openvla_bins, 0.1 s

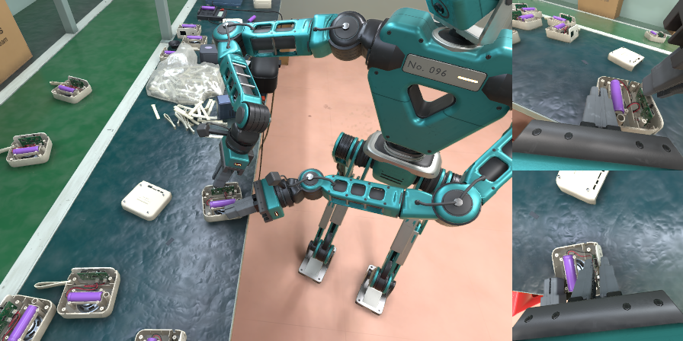R -95 23 856, -42 67 61, -17 -72 67, 13. L -62 101 821, -94 33 12, -17 -72 67, 2. Camera 1464, 2 -68 -73

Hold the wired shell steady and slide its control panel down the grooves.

128 128 128 128 128 128 62 128 128 128 128 128 128 0
